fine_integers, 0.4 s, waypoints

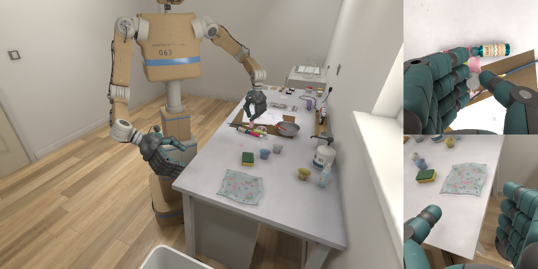R 609 -122 199, 30 80 -52, 86 -46 -21, 98, tips 0 -63 180, 43 61 183, 14 61 183, -14 61 183, -43 61 183. L 247 488 148, 0 -1 -100, -89 -46 0, 14, tips 0 27 181, 43 -13 184, 14 -13 184, -14 -13 184, -43 -13 184. Camera 1334 -272 750, -81 29 -51, 34 94 0
60893,-12168,19871,-20258,-10579,-9557,9817,0,-6333,18015,4273,6065,18345,1425,6065,18345,-1424,6065,18345,-4273,6065,18345,24746,48757,14752,26762,-16348,141,1442,0,2708,18094,4273,-1313,18391,1425,-1312,18390,-1424,-1317,18392,-4273,-1312,18390

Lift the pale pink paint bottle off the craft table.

60062,-8166,22537,-19549,-4629,-8275,9895,0,-6369,17962,4273,6126,18360,1424,6126,18360,-1424,6126,18360,-4273,6126,18360,28530,46582,15910,29844,-9562,76,11,0,946,17441,4273,-615,18096,1424,-613,18096,-1424,-663,18089,-4273,-614,18096
